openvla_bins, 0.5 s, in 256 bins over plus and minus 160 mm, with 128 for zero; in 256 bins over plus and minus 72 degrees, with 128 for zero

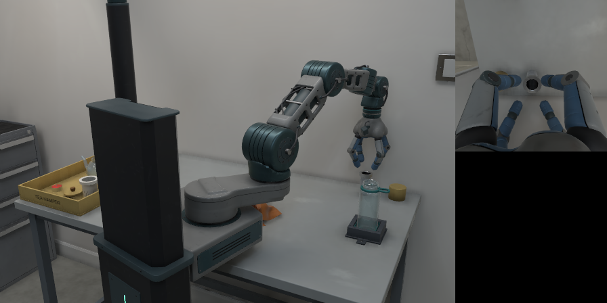R 483 34 1540, 2 95 31, -28 -29 91, 59, tips 0 -39 157, 39 0 157, 0 39 157, -39 0 157. Base. Camera 650, -2 -95 -31

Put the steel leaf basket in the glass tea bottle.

126 151 135 128 128 128 96 128 128 128 128 128 128 128 128 128 128 128 128 128 128 128
